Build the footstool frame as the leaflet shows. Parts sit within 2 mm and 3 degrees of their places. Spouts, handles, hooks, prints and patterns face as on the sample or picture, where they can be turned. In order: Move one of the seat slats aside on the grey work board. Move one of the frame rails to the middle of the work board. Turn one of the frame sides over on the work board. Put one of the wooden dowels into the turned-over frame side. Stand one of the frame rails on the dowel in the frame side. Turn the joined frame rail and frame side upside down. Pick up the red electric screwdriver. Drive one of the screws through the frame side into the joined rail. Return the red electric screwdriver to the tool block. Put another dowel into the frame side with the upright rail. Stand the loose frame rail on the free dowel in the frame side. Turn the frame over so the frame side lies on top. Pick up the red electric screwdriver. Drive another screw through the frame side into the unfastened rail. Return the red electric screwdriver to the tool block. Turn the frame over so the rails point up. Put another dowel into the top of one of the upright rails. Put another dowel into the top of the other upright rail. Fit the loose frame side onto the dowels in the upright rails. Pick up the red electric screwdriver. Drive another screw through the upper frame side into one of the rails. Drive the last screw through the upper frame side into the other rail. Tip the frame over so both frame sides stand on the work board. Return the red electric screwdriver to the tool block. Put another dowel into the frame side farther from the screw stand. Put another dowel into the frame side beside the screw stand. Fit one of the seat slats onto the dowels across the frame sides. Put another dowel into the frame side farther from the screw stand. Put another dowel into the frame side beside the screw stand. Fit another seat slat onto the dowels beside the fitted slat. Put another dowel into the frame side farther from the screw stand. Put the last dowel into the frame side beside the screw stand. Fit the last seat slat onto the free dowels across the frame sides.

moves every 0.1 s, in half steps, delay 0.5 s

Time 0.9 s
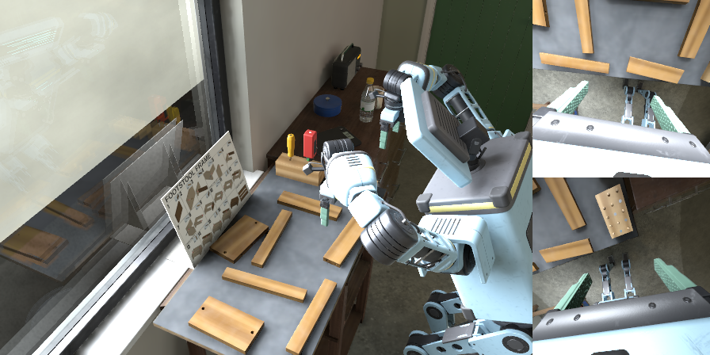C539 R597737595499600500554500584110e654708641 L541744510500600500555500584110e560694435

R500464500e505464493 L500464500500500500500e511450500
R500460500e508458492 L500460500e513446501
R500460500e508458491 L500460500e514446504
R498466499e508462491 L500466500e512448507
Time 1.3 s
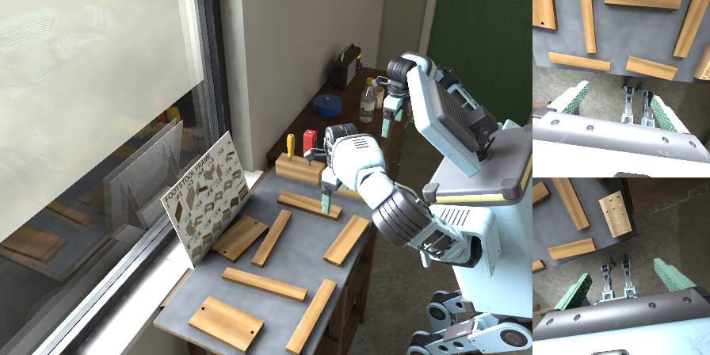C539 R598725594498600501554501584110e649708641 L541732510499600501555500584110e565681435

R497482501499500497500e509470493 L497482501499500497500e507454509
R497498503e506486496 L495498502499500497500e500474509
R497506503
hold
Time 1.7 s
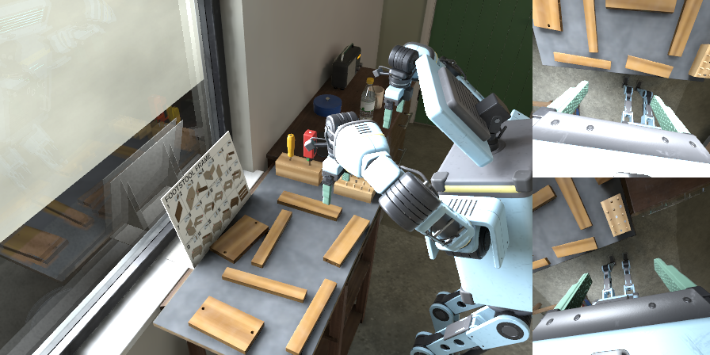C539 R598716594498600501554500584110e649700639 L541723510499600501555500584110e568669436

hold
R501494498500500500500
hold
L498498499
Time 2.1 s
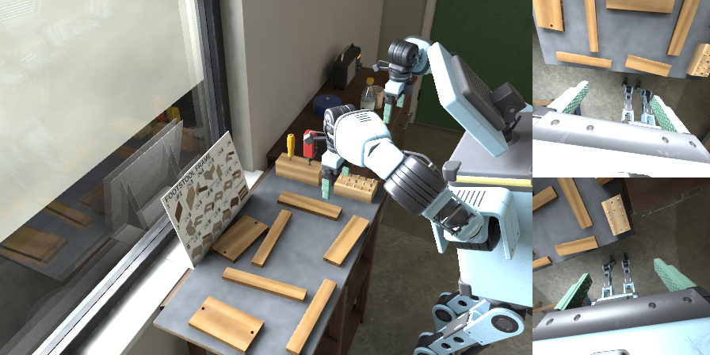C539 R597713595499600500554500584110e651693638 L541720510501600500555499584110e569660437

L495496496500498500500
L493494491501496503500
L491490485503496503500
L486488477505494504500
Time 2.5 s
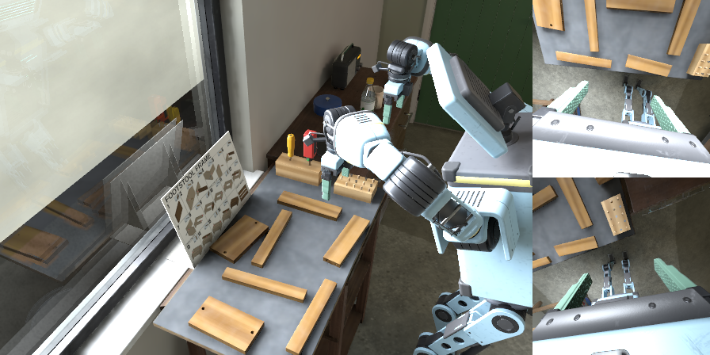C539 R597713595500600500554500584110e651694638 L541720510500600500555499584110e569660438

L482486470504492506500e515500471
L480486465504490506500e518500469
L479484463506490507500e518504464
L478484455508488508500e518510458
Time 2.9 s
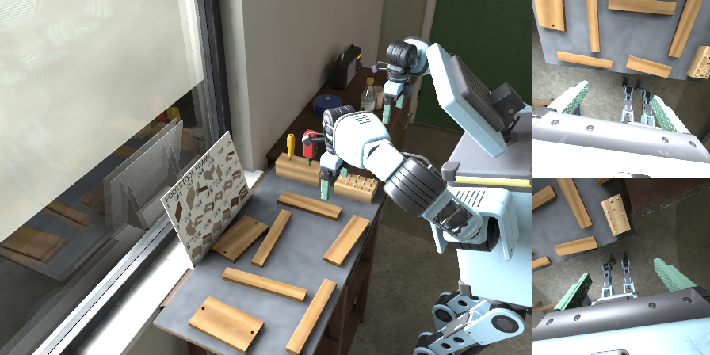C539 R597713595500600500554500584110e651694638 L540719509499600501553500585110e569661437

L477482448508486506500e520512454
L476484444508484506500e521516452
L478488440508484506500e522520450
L480494437507484503500e522526449
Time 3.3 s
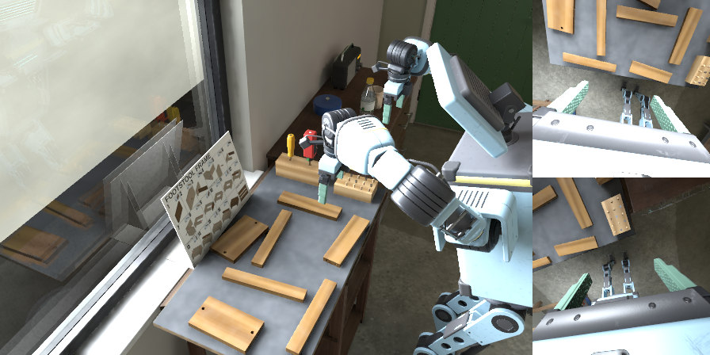C539 R597713595500600500554500584110e651694638 L536716502495600504548499588110e572661431

L483498434509482500500e522530449
L487504431510482498500e521536446
L490510432512482498500e520542445
L492518438511484496500e518546449
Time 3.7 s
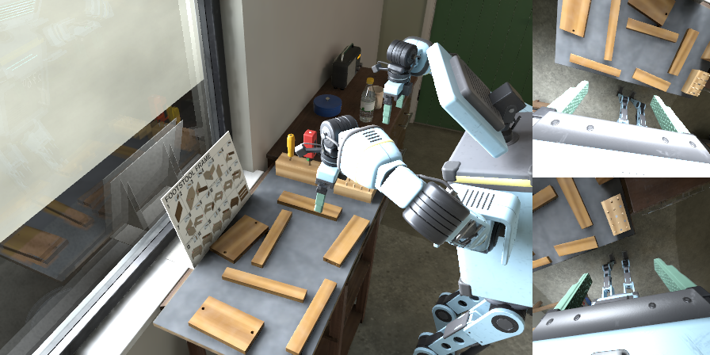C539 R597713595500600500554500584110e651694638 L530713491489599510538495592110e576664421

L494526443511484494500e513552455
L496530450511486494500e509556458
L499534458512488492500
L499538467511492490500
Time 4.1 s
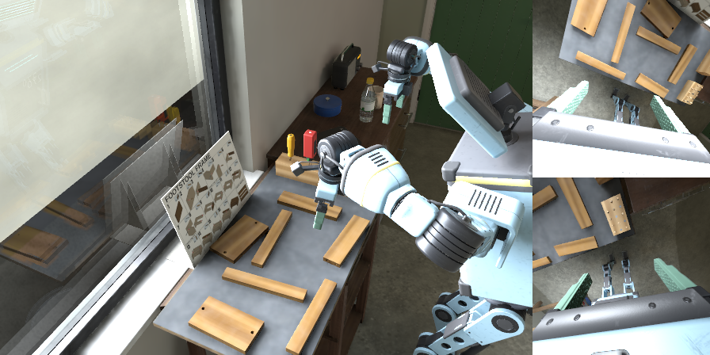C539 R597713595499600500554500584110e651694638 L527713476488598516526488596110e581671409

L501546477511494490500e493566475
L502546490511496490500e489570480
L502546501511500490500e483568488
L503544512508504491500e477564497
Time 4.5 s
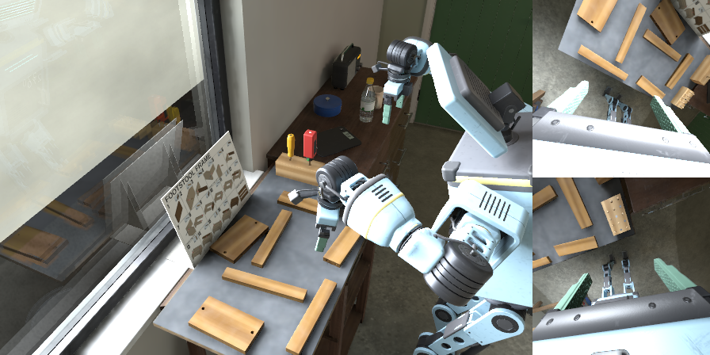C539 R597713595499600500554500584110e651694638 L526718464490597524515478596110e584682399

L503544523508506491500e472562503
L505542533506508492500e467560510
L506536542503510493500e462554516
L507530549503512493500e459546524
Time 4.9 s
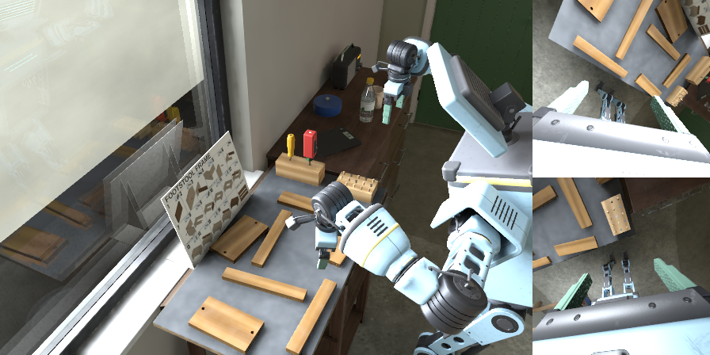C539 R597713595500600500554500584110e651694638 L526728460496595532508468594110e583697393

L508528552501514494500e457542529
L509522554500516496500e455536533
L509516554496516498500e455520537
L512514558494518499500e456514540
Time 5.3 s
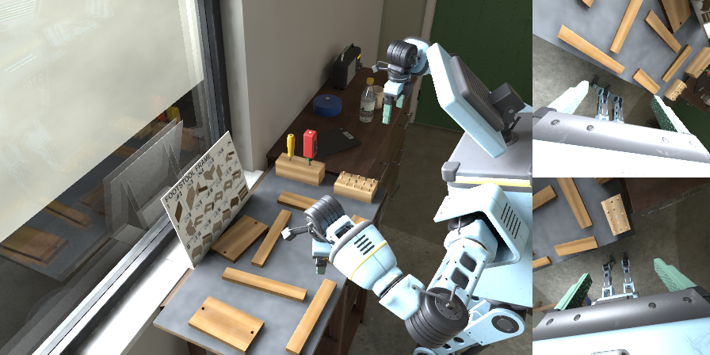C539 R597713595499600500554500584110e651694638 L527737466504593538511462592110e577710393

L513506556493518501500e457506543
L514504554492516503500e462496542
L513504549489516504500e465492541
L511498544489516506500e466488544
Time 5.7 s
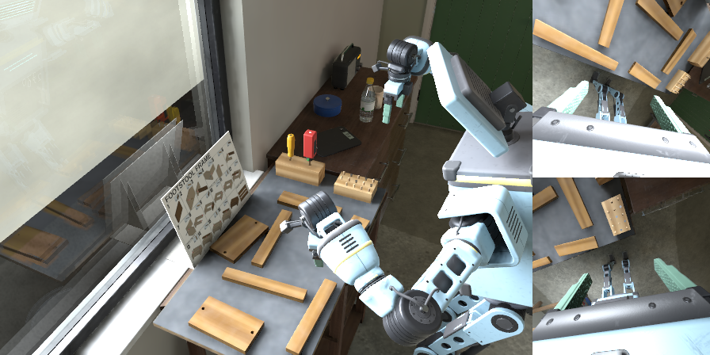C539 R597713595499600500554500584110e651693638 L529743477512592537519461590110e568719399

L511498540487516505500e468486543
L511494535488514508500e473478541
L510492533487512510500e477476538
L510494528487510510500e479474539
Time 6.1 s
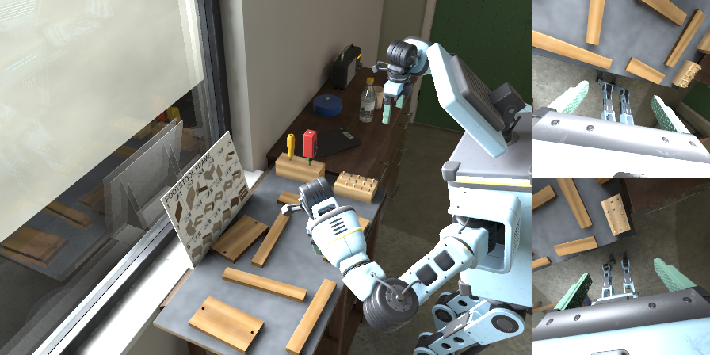C539 R597713595500600500554500584110e651694638 L532744489515594530531467589110e559721409

L507492523488510508500e483474534
L505490519488510508500e485478529
L504490517490508509500e489476526
L503492512490506509500e492474523
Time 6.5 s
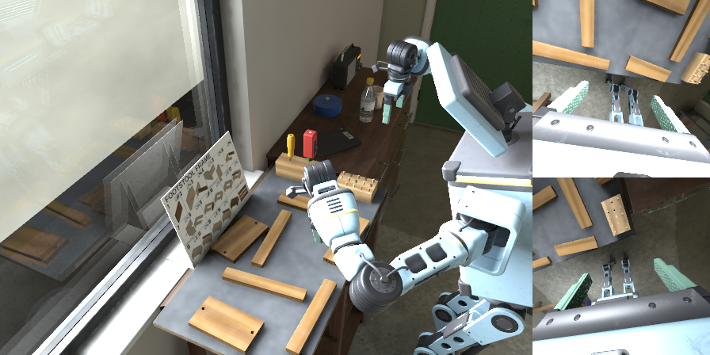C539 R597713595499600500554500584110e651693638 L534744497513597519542477588110e552717418

L502490510492504509500e496474520
L503494508492504508500e495484515
L501496507493504506500
L500498504494502504500
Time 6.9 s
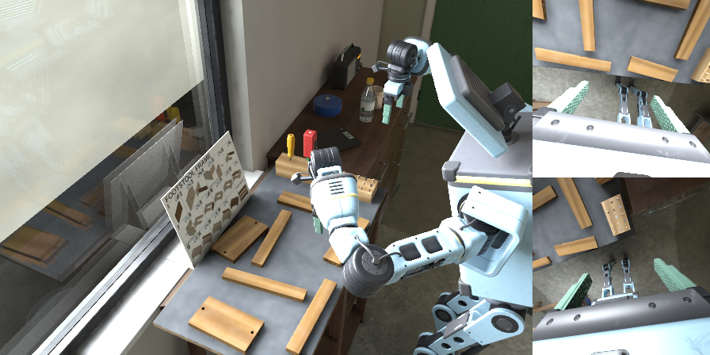C539 R597713595500600500554500584110e651694638 L535742502508599509550488586110e548712425

L500494504e499488506
L501498503499500502500e501488503
hold
L500500500
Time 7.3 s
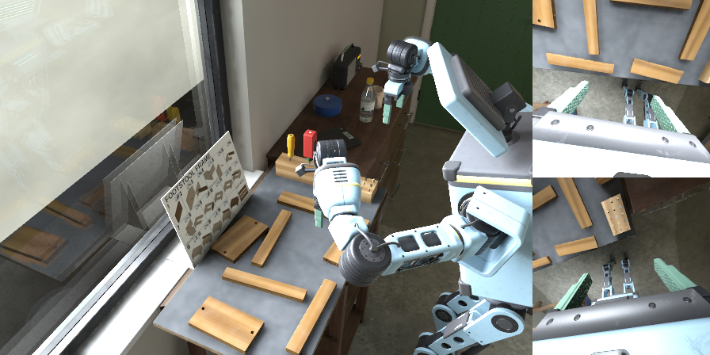C539 R597713595500600500554500584110e651693638 L536741504502600502553497585110e547707430

hold
hold
hold
hold
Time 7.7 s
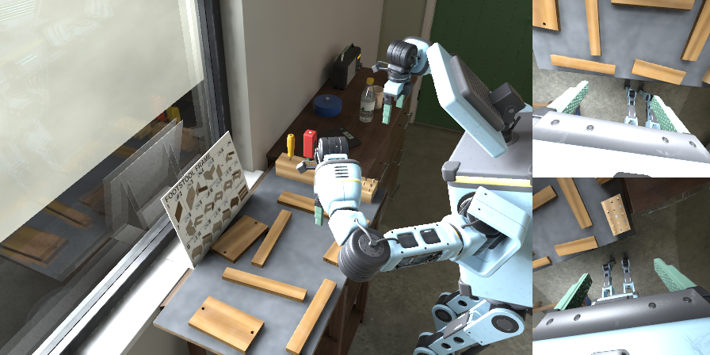C539 R597713595500600500554500584110e651694638 L536740505500600500554500584110e546705431

R500502496497500501500
R500502491493502501500
R497504486490504502500e507498503
R497504481488506502500
R498502475484506502500
R495504472480508502500e505504504
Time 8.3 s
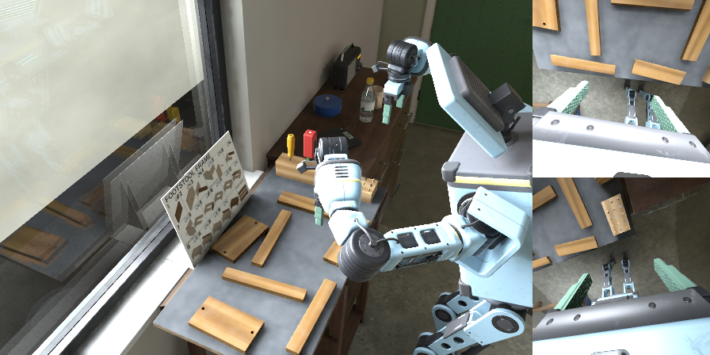C539 R597713595500600500554500584110e651694638 L536740505500600500554500584110e546705431

R495502467478510501500e507504505 L500500500
R495500461473510501500e508504506
R495498456470512500500e510504507
R496494455468516499500e508504506
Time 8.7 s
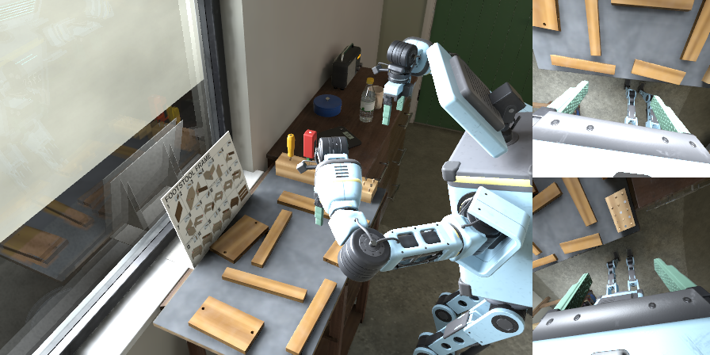C539 R596713592498600494556506582110e652694638 L536740505500600500554500584110e547704431

R495490452466518498500e509510508
R494484449460520496500e513510510
R493476447457522494500e516504509
R491470446456524492500e512506507
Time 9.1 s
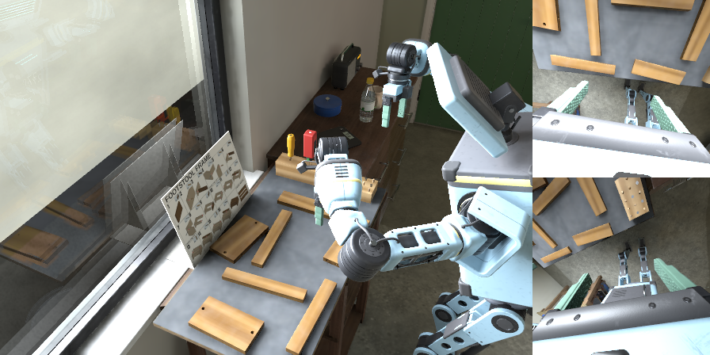C539 R595714585496597477562521576110e653695639 L536740505500600500554500584110e547705431

R490464448453526488500e515512511
R486456452447528486500e513514510
R483450458444532482500e519514512
R480440465443534480500e518510510
